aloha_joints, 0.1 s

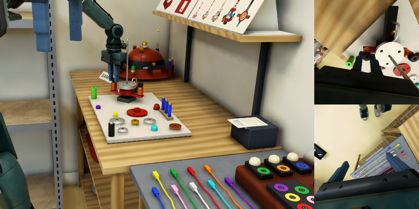R joints 116 46 -93 114 -67 97 -111, 381 -169 1176, 0 0 -100, 0 100 0, 110. L joints 37 97 -89 61 127 -50 -165, 184 731 865, 0 0 -100, 90 -44 0, 21. Torso joints 467. Base. Camera 659 -739 1273, -18 93 -32, 98 20 4
[0.640, 1.685, -1.548, 1.059, 2.216, -0.879, -2.887, 0.19, 2.021, 0.807, -1.625, 1.993, -1.175, 1.689, -1.940, 1.00, 0.467, 0.000, 0.000, 0.000]

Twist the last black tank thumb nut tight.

[0.640, 1.684, -1.547, 1.059, 2.216, -0.879, -2.885, 0.29, 2.021, 0.807, -1.625, 1.993, -1.175, 1.689, -1.940, 1.00, 0.467, 0.000, 0.000, 0.000]
